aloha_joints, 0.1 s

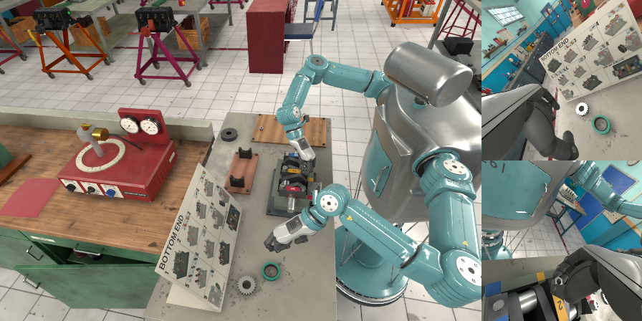R joints 112 18 -104 91 135 -58 -61, 414 26 150, 0 0 -100, -50 87 0, 11, tips 15 33 124, 24 59 126, 6 58 125. L joints 103 74 -82 114 66 -82 58, 508 384 203, 0 0 -100, -95 -31 0, 31, tips 16 -15 108, 16 -79 109, 6 -44 74. Torso joints 287. Base. Camera 561 781 938, 9 -71 -70, -100 -6 -7
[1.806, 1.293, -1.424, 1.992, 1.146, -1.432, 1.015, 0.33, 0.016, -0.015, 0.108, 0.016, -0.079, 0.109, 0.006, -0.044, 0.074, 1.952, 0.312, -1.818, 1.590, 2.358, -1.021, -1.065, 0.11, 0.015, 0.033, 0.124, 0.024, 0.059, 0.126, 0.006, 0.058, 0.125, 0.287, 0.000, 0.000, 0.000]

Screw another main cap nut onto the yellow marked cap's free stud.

[1.806, 1.294, -1.424, 1.993, 1.147, -1.432, 1.014, 0.32, 0.016, -0.015, 0.108, 0.016, -0.079, 0.109, 0.006, -0.044, 0.074, 1.952, 0.306, -1.817, 1.590, 2.356, -1.019, -1.061, 0.10, 0.015, 0.032, 0.124, 0.024, 0.060, 0.126, 0.006, 0.059, 0.125, 0.287, 0.000, 0.000, 0.000]
